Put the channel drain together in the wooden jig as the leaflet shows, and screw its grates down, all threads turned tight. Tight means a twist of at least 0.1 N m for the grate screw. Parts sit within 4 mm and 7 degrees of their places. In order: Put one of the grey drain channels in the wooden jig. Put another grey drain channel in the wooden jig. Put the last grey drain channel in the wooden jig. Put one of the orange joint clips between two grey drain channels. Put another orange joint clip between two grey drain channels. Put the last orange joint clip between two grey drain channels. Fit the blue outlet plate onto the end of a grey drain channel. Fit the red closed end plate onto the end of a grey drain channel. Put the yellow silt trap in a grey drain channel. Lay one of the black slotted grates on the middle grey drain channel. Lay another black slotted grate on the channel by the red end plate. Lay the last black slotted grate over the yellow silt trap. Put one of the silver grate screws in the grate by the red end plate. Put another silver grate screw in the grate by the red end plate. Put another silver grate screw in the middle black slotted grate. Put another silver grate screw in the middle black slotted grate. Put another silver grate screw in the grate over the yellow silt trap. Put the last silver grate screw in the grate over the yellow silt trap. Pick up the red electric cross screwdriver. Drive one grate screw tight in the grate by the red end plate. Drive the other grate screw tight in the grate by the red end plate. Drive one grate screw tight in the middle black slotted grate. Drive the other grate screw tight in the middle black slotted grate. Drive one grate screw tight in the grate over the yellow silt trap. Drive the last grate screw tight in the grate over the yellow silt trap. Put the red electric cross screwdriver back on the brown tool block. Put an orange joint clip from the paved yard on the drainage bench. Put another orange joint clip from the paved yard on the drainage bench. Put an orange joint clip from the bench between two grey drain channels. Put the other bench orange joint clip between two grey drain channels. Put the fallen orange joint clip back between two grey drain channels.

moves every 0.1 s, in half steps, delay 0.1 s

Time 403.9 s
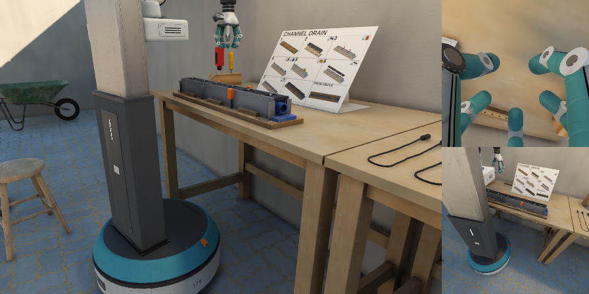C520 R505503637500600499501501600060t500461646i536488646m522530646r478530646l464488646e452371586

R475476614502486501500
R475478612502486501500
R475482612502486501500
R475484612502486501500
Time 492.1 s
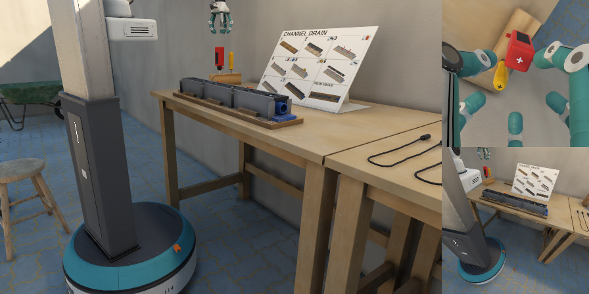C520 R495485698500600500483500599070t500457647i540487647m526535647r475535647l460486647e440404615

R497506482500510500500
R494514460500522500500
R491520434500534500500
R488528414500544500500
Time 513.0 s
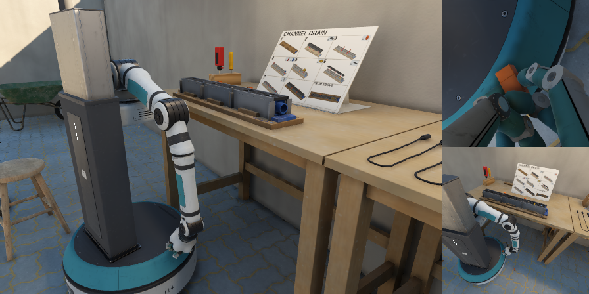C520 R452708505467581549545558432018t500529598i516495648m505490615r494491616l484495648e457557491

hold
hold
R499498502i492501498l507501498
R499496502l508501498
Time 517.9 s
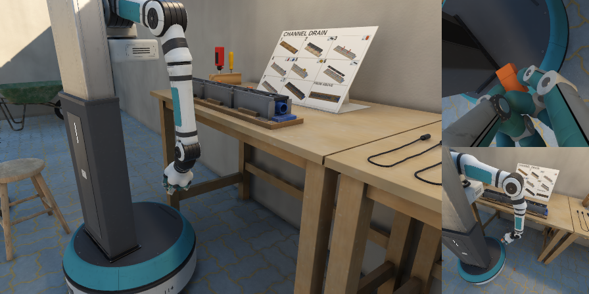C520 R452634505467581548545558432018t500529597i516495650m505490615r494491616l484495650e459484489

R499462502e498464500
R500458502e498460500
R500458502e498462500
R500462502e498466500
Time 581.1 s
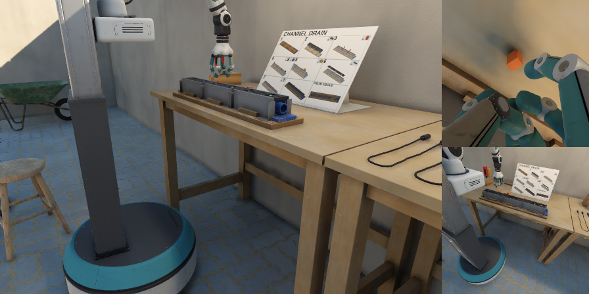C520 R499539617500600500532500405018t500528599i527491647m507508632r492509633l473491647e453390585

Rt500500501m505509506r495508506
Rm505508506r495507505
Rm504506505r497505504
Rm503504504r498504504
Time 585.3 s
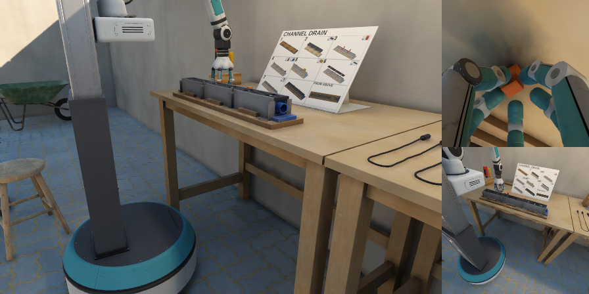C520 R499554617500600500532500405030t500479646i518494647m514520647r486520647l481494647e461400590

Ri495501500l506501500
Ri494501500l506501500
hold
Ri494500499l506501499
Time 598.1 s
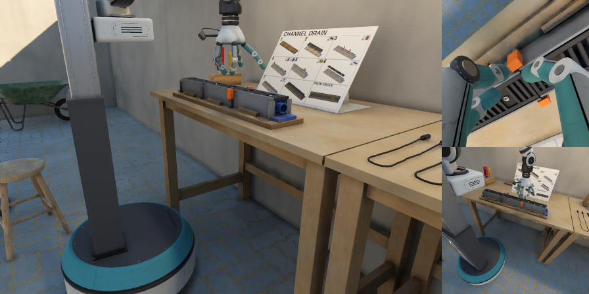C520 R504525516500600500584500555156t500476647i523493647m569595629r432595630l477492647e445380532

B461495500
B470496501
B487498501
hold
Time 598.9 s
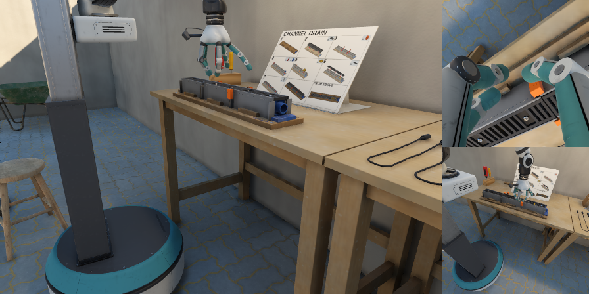C520 R494525509500600500584500555156t500476647i523493647m569595629r432595630l477492647e436380526

hold
hold
hold
R503500520500492500500
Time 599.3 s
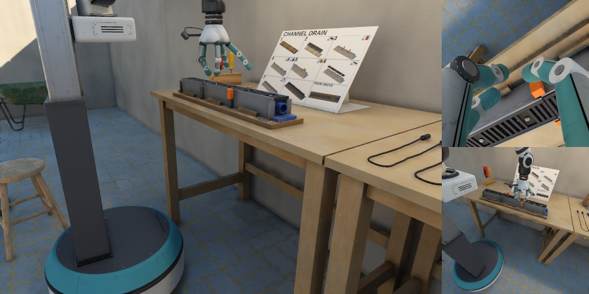C520 R493524509500600500584500555156t500476647i523493647m569595629r432595630l477492647e435380526

R508504541500482500500
R513508567500470500500
R518510586500460500500
R523512599500452500500
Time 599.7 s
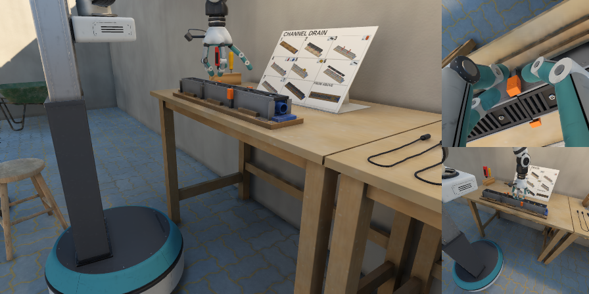C520 R496526520500600500573501568156t500476647i523493647m569595629r432595630l477492647e437380529

R525514607502448500500
R526516609502446500500
R528516609502446500500
R530516608502448500500
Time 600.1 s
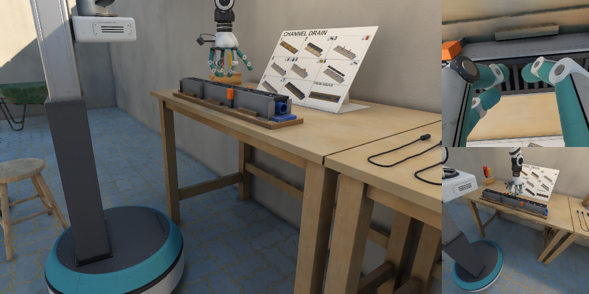C520 R504530546499600499536501593156t500476647i523493647m569595629r432595630l477492647e444385543

R532516608502448500500
R532516608501448498500
R530516608501448498500
R527516607502446500500
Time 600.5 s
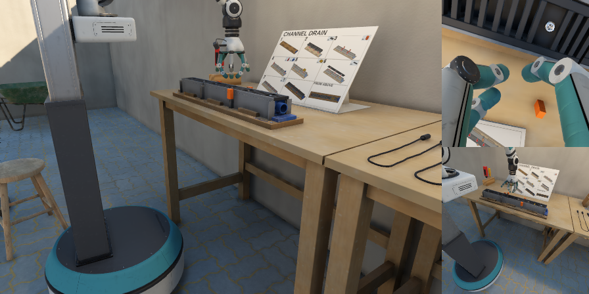C520 R510534568500600499501501600156t500476647i523493647m569595629r432595630l477492647e448390552

R527518605502446500500
R526516594502452500500
R523512581502458500500
R515508560502468500500
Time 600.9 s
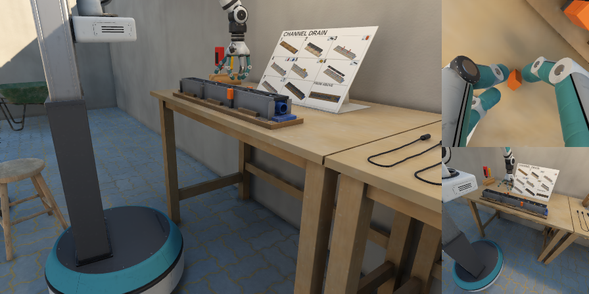C520 R517538592500600500459500591156t500476647i523493647m569595629r432595630l477492647e453400566

R509506537502480500500
R504502516
R500498502500498500500
hold
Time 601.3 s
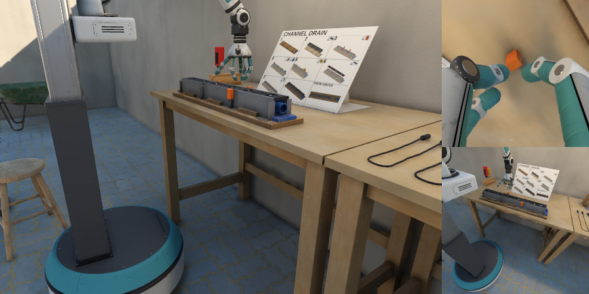C520 R519539598500600500451500587156t500476647i523493647m569595629r432595630l477492647e454402569

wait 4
R499498496
hold
hold
hold
R500518498
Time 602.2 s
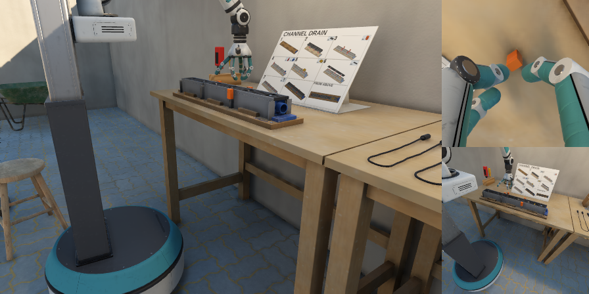C520 R519539597500600500451500587156t500476647i523493647m569595629r432595630l477492647e454402569

R500540500502498500500
R498552500
R498552500500498498500
R498544499
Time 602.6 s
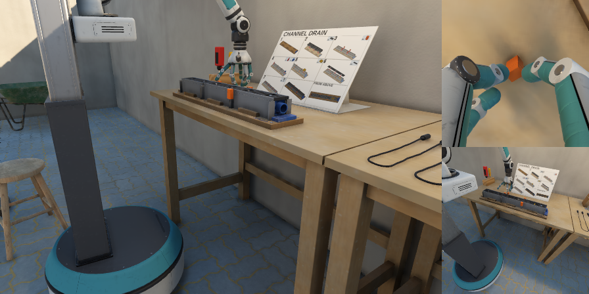C520 R519549598500600500450500586156t500476647i523493647m569595629r432595630l477492647e458409571

R498532499
R500514498
hold
R500498498
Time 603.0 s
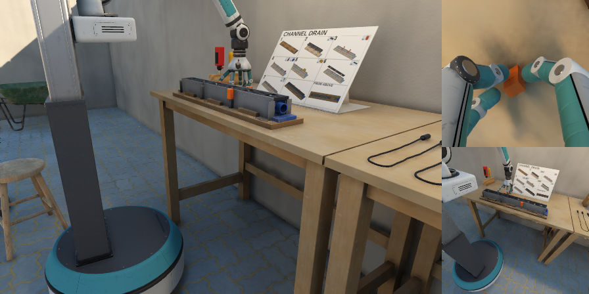C520 R519554598500600500449500586156t500476647i523493647m569595629r432595630l477492647e460412572

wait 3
Rt500504500i495501500l505502500
hold
Ri495502500l505502500
Ri495502500l505502500
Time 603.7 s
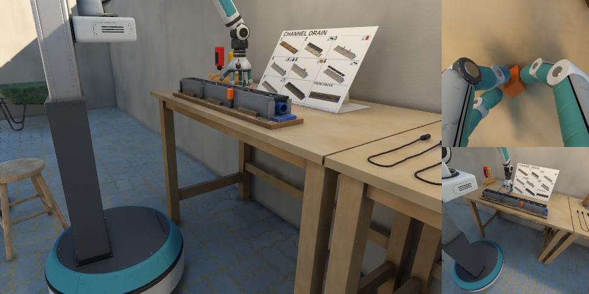C520 R519554598500600500449500586154t500479647i520494647m569595629r432595630l480494647e460412572

Ri495502500l505502500
Ri495502500l505502500
Ri494501500l505501500
Rl506501500
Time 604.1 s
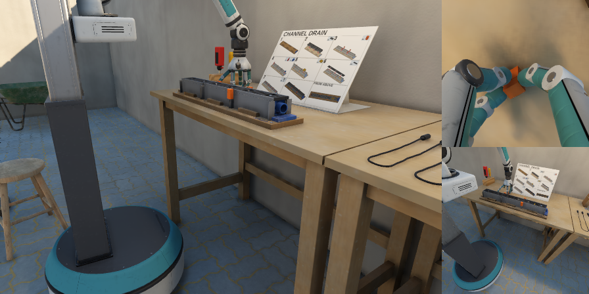C520 R519554598501600500449500586153t500480647i516496648m569595629r432595630l484495648e460412572

Ri494500500
Ri492499499l507500499
Ri492500497l509500497
hold
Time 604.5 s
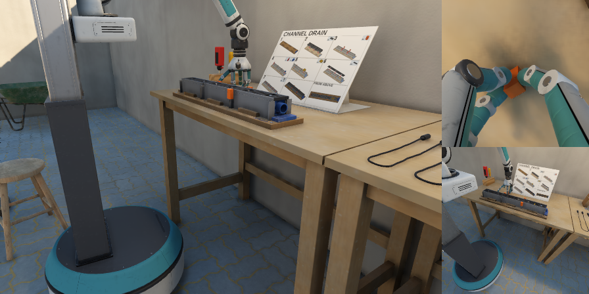C520 R519554598501600500449500586153t500480647i516495650m569595629r432595630l484495650e459412572

hold
R497496497
R498492499
R500488498
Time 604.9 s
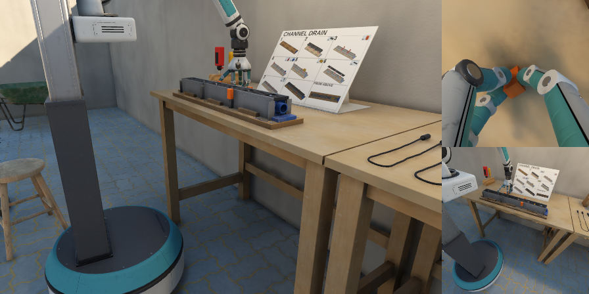C520 R519553598500600500449500586153t500480647i516495650m569595629r432595630l484495650e459411571

R500482498
R497468497
R495452495500504502500
R483434484500520502500
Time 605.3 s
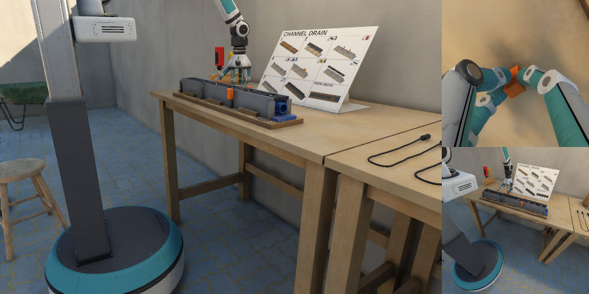C520 R518548598500600500450500586153t500480647i516495650m569595629r432595630l484495650e457407570

R470424471500536500500
R452420459500554500500
R439424447500568500500
R431430439500576500500
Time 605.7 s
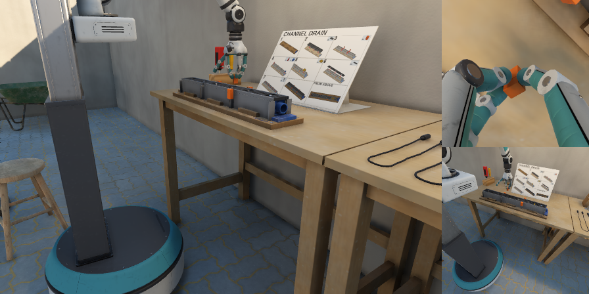C520 R510532591501600500481500598153t500480647i516495650m569595629r432595630l484495650e446390563

R426438436500580502500
R423448433499582502500
R421460432499584502500
R423482433500580500500
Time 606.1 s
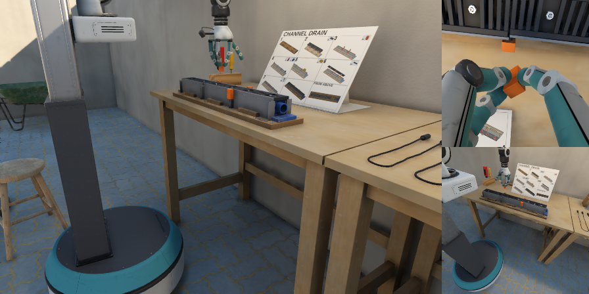C520 R494519577501600500541500591153t500480647i516495650m569595629r432595630l484495650e430377554

R429504440500572500500
R444530450499556502500
R460550463499540502500
R478552479499522502500
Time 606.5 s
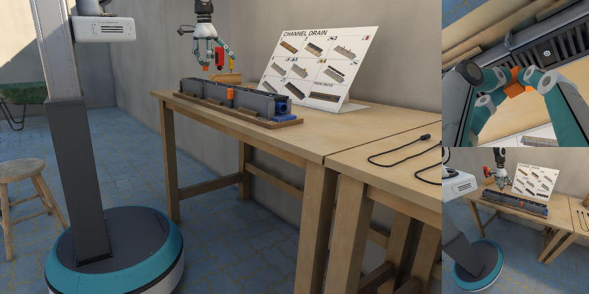C520 R480523565500600500580500561153t500480647i516495650m569595629r432595630l484495650e428375551

R492540492500508500500
R497520497
R498504499
hold
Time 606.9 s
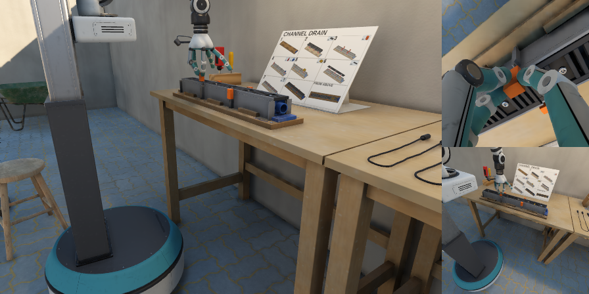C520 R478530564500600500584500555153t500480647i516495650m569595629r432595630l484495650e432377551

R500498498
R500500498
R493510498499502496500
R487518497498502492500
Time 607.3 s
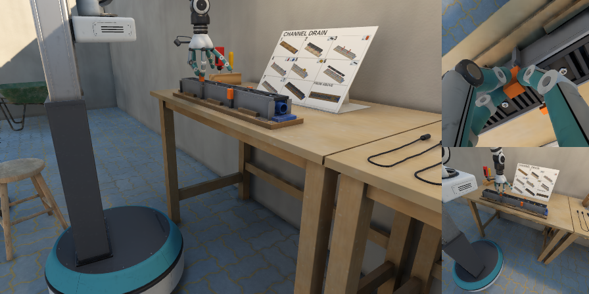C520 R478531564501600499584499555153t500480647i516495650m569595629r432595630l484495650e432377552

R487516497
R496512499
R500510498
R500510498
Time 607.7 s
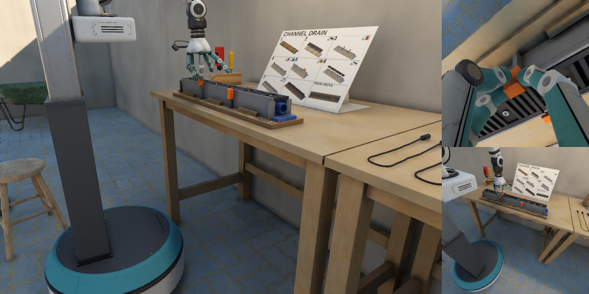C520 R476534564503600499584498554153t500480647i516495650m569595629r432595630l484495650e434379553

R500506498
R502504500
R502506500
R500508500
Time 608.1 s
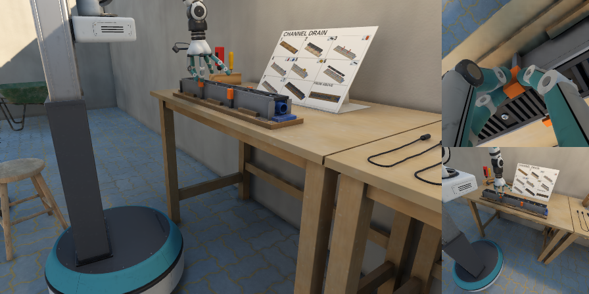C520 R477536564503600499584498554153t500480647i516495650m569595629r432595630l484495650e436380553

R500510500
R500510498
R500510498
R498508499
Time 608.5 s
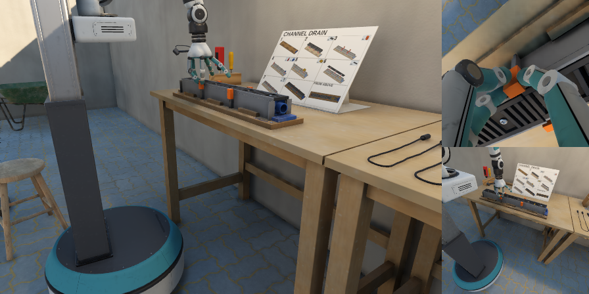C520 R477539564503600499584498554153t500480647i516495650m569595629r432595630l484495650e438382554

R498506499
hold
hold
hold
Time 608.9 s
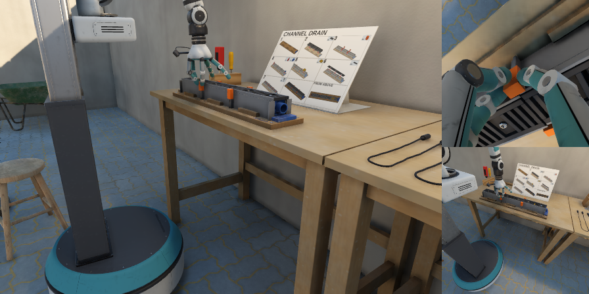C520 R477540564503600499584498554153t500480647i516495650m569595629r432595630l484495650e439382554

hold
hold
R498500499
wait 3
Rt500504500i505498500l495498500
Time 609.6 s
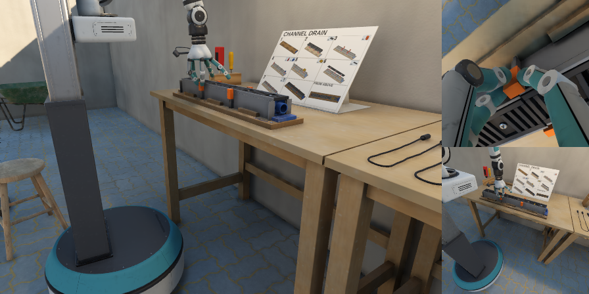C520 R477540564503600499584498554153t500480647i516495650m569595629r432595630l484495650e439382554

hold
Ri505498500l495498500
Ri505499500l495499500
Ri502499499l497499499
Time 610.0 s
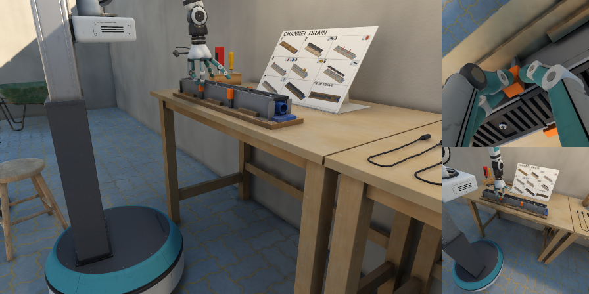C520 R477540564503600499584498554151t500483647i521493650m569595629r432595630l479493650e439382554

Ri501500499l499500499
hold
Rl501500500
hold
hold
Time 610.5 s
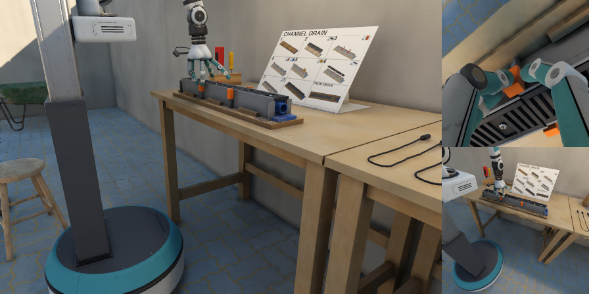C520 R477540564503600499584498554151t500484647i522493649m569595629r432595630l478493649e439382554

R498494499
R495490497
R497482497l499500499
R500476498i501500499
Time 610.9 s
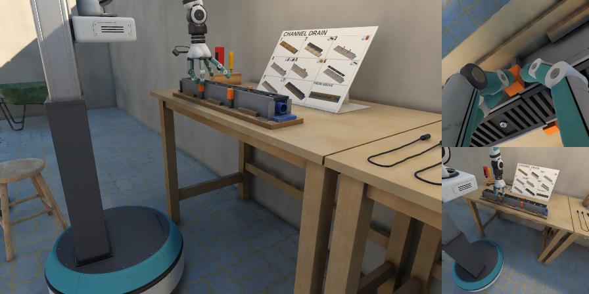C520 R476538564503600499584498554151t500484647i522493649m569595629r432595630l479493649e437381554

R500466498l498500499
R498456499500500502500i502499499l499500499
R500452498501500504500i501499499l499500499
R500456498501500506500
